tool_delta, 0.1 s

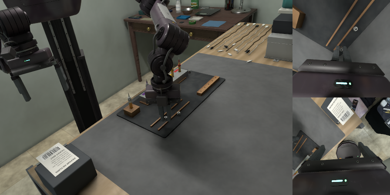R -348 319 593, 12 99 -13, -98 10 -15, 110. L 3 492 628, 0 100 0, 99 0 -16, 11. Base. Camera 539, -7 54 84, 99 13 0

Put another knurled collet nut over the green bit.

R500500500 L531498488500500483489 B500500500
